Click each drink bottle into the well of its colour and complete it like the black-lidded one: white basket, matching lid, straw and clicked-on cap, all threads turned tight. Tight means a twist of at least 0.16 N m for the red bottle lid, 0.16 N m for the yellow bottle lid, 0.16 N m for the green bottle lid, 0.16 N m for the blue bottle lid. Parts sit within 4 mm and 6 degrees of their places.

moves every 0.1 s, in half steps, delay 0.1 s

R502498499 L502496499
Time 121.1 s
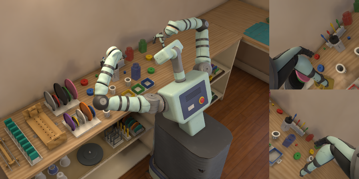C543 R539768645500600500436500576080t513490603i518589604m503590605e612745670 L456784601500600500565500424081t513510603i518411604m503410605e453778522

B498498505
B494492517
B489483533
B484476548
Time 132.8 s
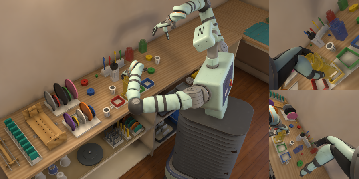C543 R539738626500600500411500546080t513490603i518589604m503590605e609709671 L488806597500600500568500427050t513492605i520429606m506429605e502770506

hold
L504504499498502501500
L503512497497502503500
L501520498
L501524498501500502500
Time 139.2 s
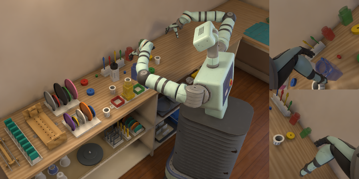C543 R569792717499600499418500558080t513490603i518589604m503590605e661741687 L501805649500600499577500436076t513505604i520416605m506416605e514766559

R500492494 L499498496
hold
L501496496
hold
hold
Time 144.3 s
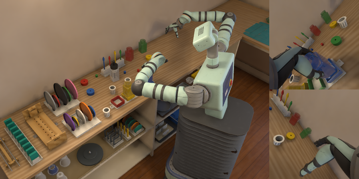C543 R569792716499600499418500558080t513490603i518589604m503590605e661742687 L522814628500600500567500426050t513490605i520427605m505427605e506771542

hold
hold
hold
L501504498t502463489i498521498m500519496
L501512498t504456483i498526496m500524494
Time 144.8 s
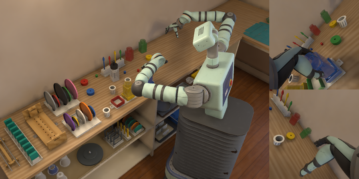C543 R569791716499600499418500558080t513490603i518589604m503590605e661742687 L522815628500600500567500426050t513490605i520427605m505427605e506772542

L499514498t504454481i498527495m500525493
L501514498i498527495
L501512498t505454481m499525493
L501510498
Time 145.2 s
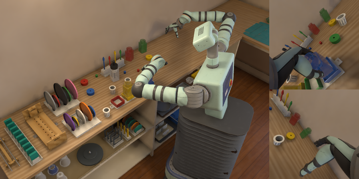C543 R569791716499600499418500558080t513490603i518589604m503590605e661742687 L522818628500600500567500426049t512489605i520428605m506427605e506774542

L501514496
L499518496
L499522498
L501524498
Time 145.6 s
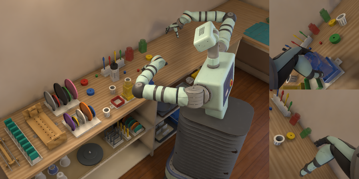C543 R570791716499600499418500558080t513490603i518589604m503590605e661742687 L522819628499600501567501426049t511489604i520428605m506428605e506775542

hold
L499522496
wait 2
L499512496
L501504496
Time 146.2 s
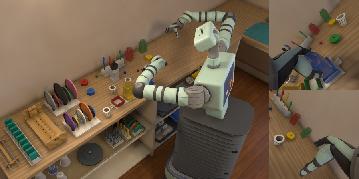C543 R570792716499600499418500558080t513490603i518589604m503590605e661742687 L522819628500600500567501426049t511490604i520428605m506428605e506775542

L501498496
L501494496
L501492496
L501490496
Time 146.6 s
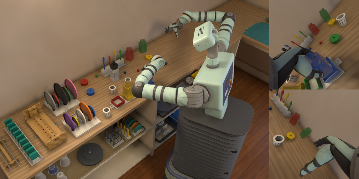C543 R569792716499600499418500558080t513490603i518589604m503590605e661742687 L522818628500600500567500426049t512490604i520428605m506428605e506774542

hold
hold
L501490496500498500500t502474495i499513499m499513498
Lt499500500i500501500m500501500
Lt500501500i500499500m500499500
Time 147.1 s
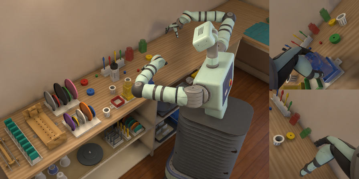C543 R569791716499600499418500558080t513490603i518589604m503590605e661742687 L522818628500600500568500426051t512491605i520427605m506427605e506774542

L501492496500502500500t500501500i500499500m500499500
Lt500501500i500498500m500499500
L501494498t500502500i500498500m500498500
L501486498t501509499i499492500m500492499
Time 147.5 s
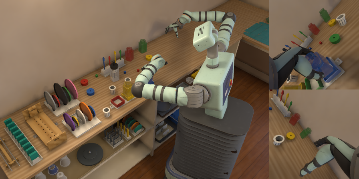C543 R569791716499600499418500558080t513490603i518589604m503590605e661742687 L522817628500600499567500426056t511493604i520425605m506424605e506774542

L501474498t501513499i499490500m499486499
L501454498t501510500i500492500m499490500
L499440496t501498500i500504500m499505500
L495438491500498500500i500505500m500507500
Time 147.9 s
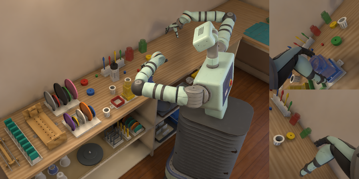C543 R569791716499600499418500558080t513490603i518589604m503590605e661742687 L522808627500600500567500426075t513503604i520416606m505415605e505768542

L486446481500496500500t500494500i500504500
L468462462500490500500i500504500m500505500
L451476442500484500500t500495500i500501500m500502500
L437486429500480500500t500487500i500506500m500506500
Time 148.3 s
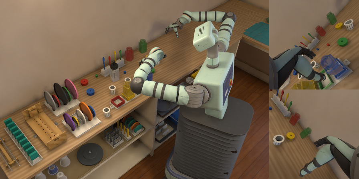C543 R569792716499600499418500558080t513490603i518589604m503590605e661742687 L515800620500600500572500431062t513497604i520422606m505423605e503761534

L431494423500480500500t500500501i500502500m500502500
L430498421500480500500t500504500
L430500421500478500500
L433500422500478500500
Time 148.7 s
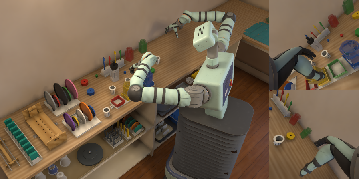C543 R569791716499600499418500558080t513490603i518589604m503590605e661742687 L499800603500600500582500443059t513496605i520425606m505425605e501761516

L431502423498478501500
L430502421498478501500
L430504421500480500500
L430506421500480500500
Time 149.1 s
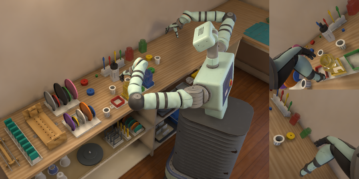C543 R569792716499600499418500558080t513490603i518589604m503590605e661742687 L484801586501600500590500457060t513497604i520425606m505425605e503760501

L431508423498478501500
L433512424499478502500
L433518424501480502500
L434528426500480500500
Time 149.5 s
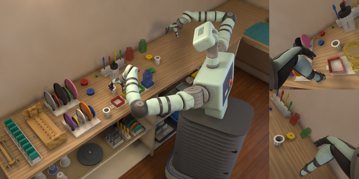C543 R569791716499600499418500558080t513490603i518589604m503590605e661742687 L468804570500600500596500472060t513497604i520425606m505425605e507761489

L437536429500480500500
L449544440501484502500
L460550451499488502500
L474550468498492501500
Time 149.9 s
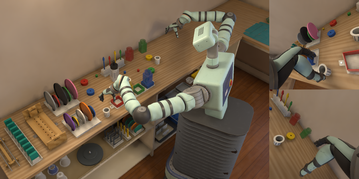C543 R569791716499600499418500558080t513490603i518589604m503590605e661742687 L456814557500600500599500484060t513497604i520425606m505425605e509765484

L487544483500494500500
L496530493
L501518496
hold
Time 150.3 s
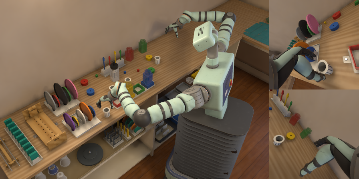C543 R569791716499600499418500558080t513490603i518589604m503590605e661742687 L454822554500600500599500487060t513497604i520425606m505425605e509768483

L502500499
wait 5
L502496499
hold
hold
L502506499
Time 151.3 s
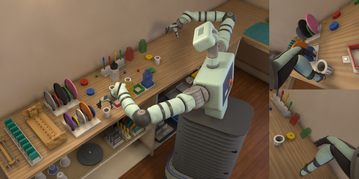C543 R569791716499600499418500558080t513490603i518589604m503590605e661742687 L454822555500600500599500487060t513497604i520425606m505425605e509769484

L502516499
L502528499
L502534499t500497500i500501500m500503500
L501526498t500494500i500504500m500505500
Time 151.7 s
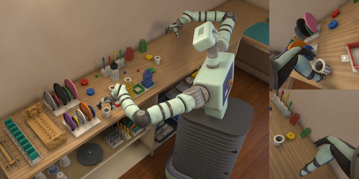C543 R569791716499600499418500558080t513490603i518589604m503590605e661742687 L454827555500600500599500487060t513497604i520425606m505425605e509772484

L501516498m500505500
L502506499t500495500i500504500m500505500
Lt500495500i500504500m500505500
Lt500495500i500504500m500505500
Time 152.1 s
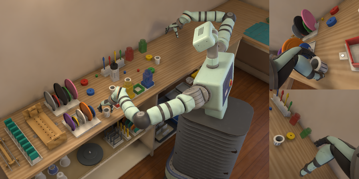C543 R569791716499600499418500558080t513490603i518589604m503590605e661742687 L454831555500600500599500487049t513491604i520429606m505431605e509773485

Lt500495500i500504500m500505500
Lt500496500i500505500m500505500
Lt500496500i500505500m500505500
Lt500496500i500505500m500505500
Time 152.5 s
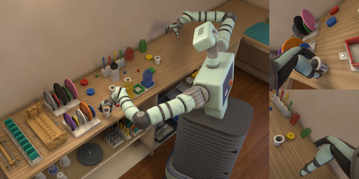C543 R569791716499600499418500558080t513490603i518589604m503590605e661742687 L454831555500600500599500487038t513486604i520434606m505437605e509773485

Lt500496500i500506500m500505500
Lt500501500i500506500m500499500
Li500506500m500499500
L502496499t500496499i500502499m500502499
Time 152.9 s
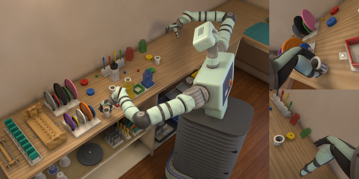C543 R569791716499600499418500558080t513490603i518589604m503590605e661742687 L454831555500600500599500487034t513486605i520440606m505438606e509773485

L502486499t501490499i500502499m500505499
L504472499t501491499i500501499
L507448502t500494499m500503499
L509426508500502500500t500494499i499503499
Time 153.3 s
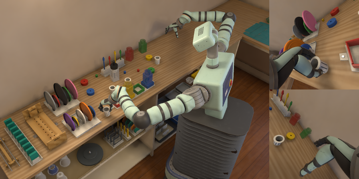C543 R569791716499600499418500558080t513490603i518589604m503590605e661742687 L455827555500600500599500487032t513484604i520439605m505439605e509770484

L521410521500506500500t500493499i499504499m500504499
L533406534501510502500
L546414547501514502500t501492499m500505499
L555426557500516500500t501491499i500505500
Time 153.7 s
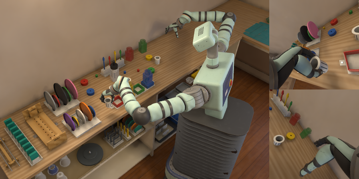C543 R569791716499600499418500558080t513490603i518589604m503590605e661742687 L460808561499600500598501481032t513484604i520440605m505440605e508763486

L561438563500518500500t501489498i500505499
L565448568500520500500m500505498
L568456572500520500500m500506498
L570464573501520502500
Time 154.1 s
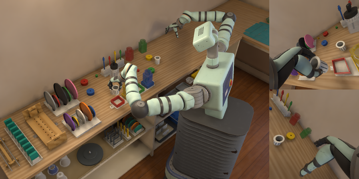C543 R569791716499600499418500558080t513490603i518589604m503590605e661742687 L473796576499600500595501467031t513483604i520440605m505440605e505758495

L571470577502520501500
L573474576502522499500
L573476576500522500500
L573478576502522501500
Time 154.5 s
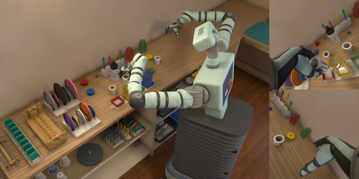C543 R569791716499600499418500558080t513490603i518589604m503590605e661742687 L489790593498600501588502453031t513483604i520440605m505440605e502755509

L573480576502522501500
L573484576502522499500
L573488576502522499500
L571492575502522501500
